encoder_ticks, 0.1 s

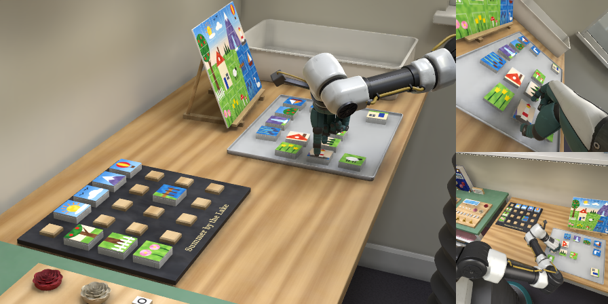R joints -20 48 108 17 -107 131, 236 -532 43, 0 0 -100, -49 -87 0, 36, tips 15 12 124, 15 82 126, 6 44 74, -10 40 66, -21 39 60. Torso joints 399. Base. Camera 687 871 686, -15 -90 -42, -99 15 3
1823,2595,3280,2244,828,3535,36,15,12,124,15,82,126,6,44,74,-10,40,66,-21,39,60,399,0,0,2048

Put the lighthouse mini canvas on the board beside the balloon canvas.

1838,2569,3259,2213,830,3519,36,15,12,124,15,82,125,6,44,74,-10,40,65,-21,39,59,399,0,0,2048
